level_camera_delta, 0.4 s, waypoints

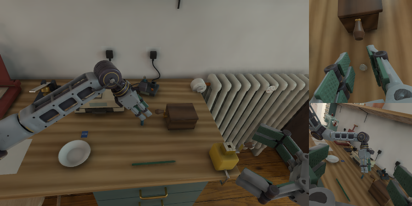R 221 302 199, -81 7 58, 58 -8 81, 112. L -7 513 508, 51 84 17, 32 0 -95, 35. Camera 603, 5 67 74, 100 -8 0

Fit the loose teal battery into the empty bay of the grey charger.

R500500500500500500500 L506541504500500500500
